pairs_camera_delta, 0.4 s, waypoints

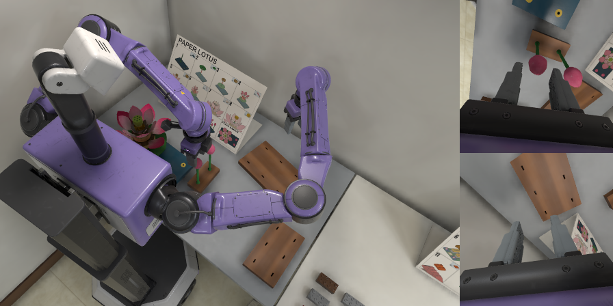R 212 -87 1045, -7 52 85, -91 32 -26, 42. L -106 12 1011, -7 52 85, 44 -75 50, 42. Base. Camera 1085, 7 -52 -85

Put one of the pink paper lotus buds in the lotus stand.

R: position x=+0 y=+0 z=+0 | L: position x=-2 y=+22 z=+40 rotation rx=-0.2 ry=-0.4 rz=+0.0 | base forward=+0 left=+0 turn_left=+0.0
